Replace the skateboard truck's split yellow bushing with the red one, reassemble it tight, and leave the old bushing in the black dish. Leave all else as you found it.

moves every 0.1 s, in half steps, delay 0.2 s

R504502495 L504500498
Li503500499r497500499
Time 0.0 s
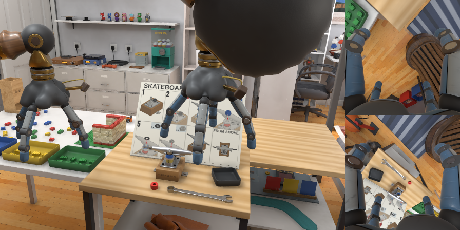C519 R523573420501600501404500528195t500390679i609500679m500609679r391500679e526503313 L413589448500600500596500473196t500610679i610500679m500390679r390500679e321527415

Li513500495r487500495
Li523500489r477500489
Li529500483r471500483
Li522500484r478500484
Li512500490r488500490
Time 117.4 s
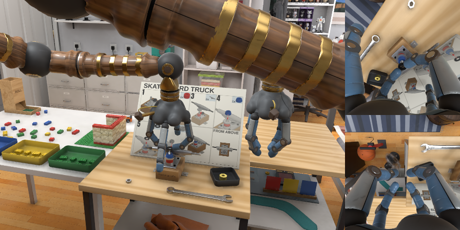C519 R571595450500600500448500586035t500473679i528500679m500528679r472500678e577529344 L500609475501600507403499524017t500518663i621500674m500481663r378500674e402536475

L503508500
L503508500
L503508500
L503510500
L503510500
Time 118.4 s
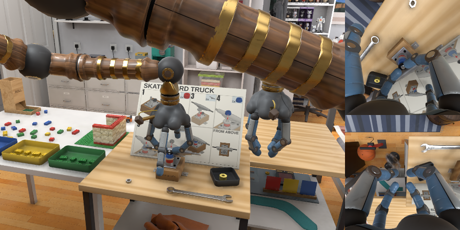C519 R571595450500600500448500586035t500473679i528500679m500528679r472500678e577529344 L500612475501600507403499524016t500517663i621500674m499482663r378500674e402538474

hold
Lt500498499m500504497
Lt500499500m500501499
L503502500500498500500t500501500m500499500
Lm500498500
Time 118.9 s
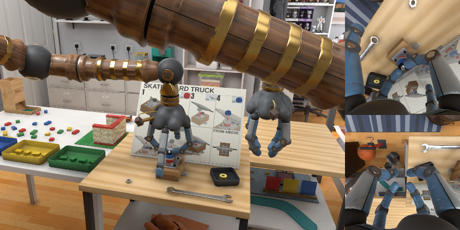C519 R571595450500600500448500586035t500473679i528500679m500528679r472500678e577529343 L500613475501600507403499524016t500518663i621500674m499482662r378500674e402538474

L503498500500500500500t500503499m500497500
L503490497500502500500t500504500i511500494m500496500r489500494
L501482498t500504500i516500490m501496500r484500490
L498478499500498500500i516500489r484500489
L485480493500488500500i514500490r487500490
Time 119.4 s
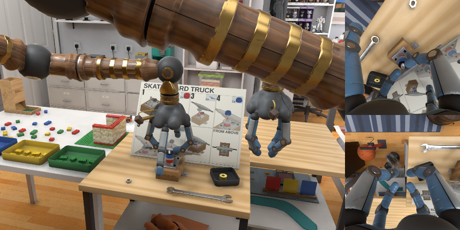C519 R571595450500600500448500586035t500473679i528500679m500528679r472500678e577529344 L500611475501600507403500524023t500521662i627500671m499479662r373500671e402538474

L466484487498476499500i510500492r491500493e421512528
L447494482496460499500r494500495e404528523
L439506477496448499500i502500498e395546513
L435512474496442499500i503500497e394556504
L437510475494440500500i503500497r499500499e395556497
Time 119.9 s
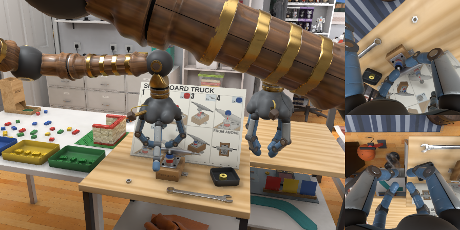C519 R571595450500600500448500586035t500473679i528500679m500528679r472500678e577529344 L490607472501600506400501500026t500523662i642500661m500477662r356500659e394539477

L439510477494440500500i505500496e398558490
L440514478494440500500e398554487
L443522478496446502500e400534497
L452530480496452502500e406526496
L469540487496464502500e421532488
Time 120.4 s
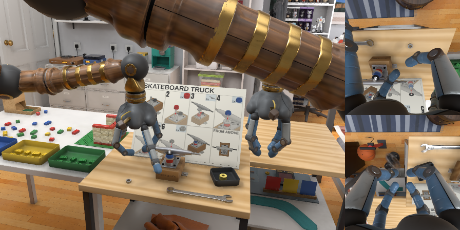C519 R571595450500600500448500586035t500473679i528500679m500528679r472500678e577529343 L473609466501600502416502446026t500523662i644500660m500477662r354500658e378553474

L487544494497476503500e439532482
L498540496497488503500e449524486
L503532500e451516493
L503526500e450514497
L501520498e450512497
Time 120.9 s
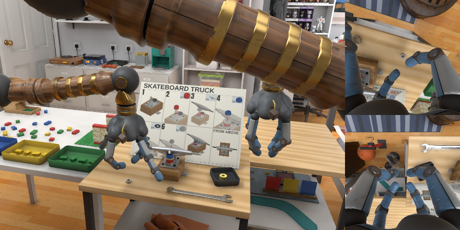C519 R571595450500600500448500586035t500473679i528500679m500528679r472500678e577529343 L466619463500600500432500427026t500523662i645500659m500477662r354500658e370559470

L501512498
hold
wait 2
L502516501501498498500
L502528501
L502536501
